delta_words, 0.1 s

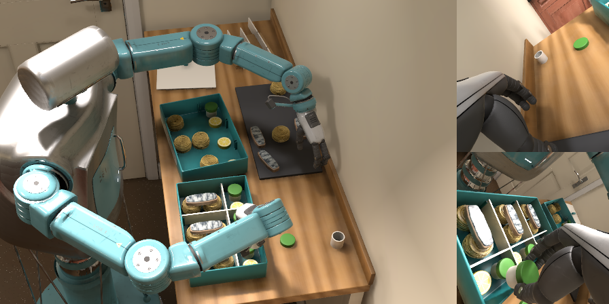R 66 1268 957, 18 98 10, -52 0 85, 35, tips 15 22 124, 22 71 125, 3 72 125. L 231 1291 1257, 0 100 0, -53 0 85, 67, tips 15 -6 124, 21 -87 125, 4 -87 125. Base. Camera 1386, 0 71 70, 100 0 0

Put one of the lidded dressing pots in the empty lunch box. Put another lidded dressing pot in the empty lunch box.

R near 1 close 15t500511498i500494499m500496499 L near 1 open 1t500500500i500500500m500500500 B498505500
